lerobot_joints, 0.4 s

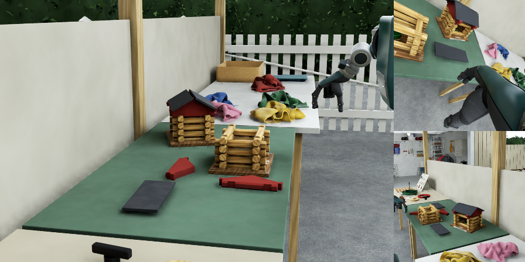R joints 80 140 -101 128 67 -37 28, 205 -527 187, 1 -1 -100, 87 -50 1, 85, tips 15 -4 125, 24 97 126, 6 97 126, -10 41 66, -21 39 60. Torso joints 744. Base. Camera 299 1320 524, 20 -95 -23, -98 -21 -1
{"j1.pos": 80.3, "j2.pos": 140.5, "j3.pos": -100.8, "j4.pos": 128.0, "j5.pos": 67.4, "j6.pos": -36.9, "j7.pos": 28.3, "grip.pos": 89, "thumb_x.pos": 15.1, "thumb_y.pos": -3.6, "thumb_z.pos": 124.7, "index_x.pos": 24.1, "index_y.pos": 96.6, "index_z.pos": 125.9, "middle_x.pos": 6.1, "middle_y.pos": 96.9, "middle_z.pos": 125.6, "ring_x.pos": -9.6, "ring_y.pos": 40.6, "ring_z.pos": 65.9, "little_x.pos": -21.1, "little_y.pos": 38.9, "little_z.pos": 59.6, "t1.pos": 743.7, "forward.pos": 0.0, "left.pos": 0.0, "turn_left.pos": 0.0}

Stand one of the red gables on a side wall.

{"j1.pos": 80.8, "j2.pos": 130.0, "j3.pos": -93.2, "j4.pos": 131.8, "j5.pos": 64.5, "j6.pos": -46.1, "j7.pos": 38.7, "grip.pos": 89, "thumb_x.pos": 14.9, "thumb_y.pos": -2.7, "thumb_z.pos": 124.7, "index_x.pos": 24.0, "index_y.pos": 96.8, "index_z.pos": 125.8, "middle_x.pos": 6.1, "middle_y.pos": 96.7, "middle_z.pos": 125.5, "ring_x.pos": -9.7, "ring_y.pos": 40.6, "ring_z.pos": 65.9, "little_x.pos": -20.9, "little_y.pos": 38.8, "little_z.pos": 59.6, "t1.pos": 744.0, "forward.pos": 0.1, "left.pos": 0.1, "turn_left.pos": 0.0}
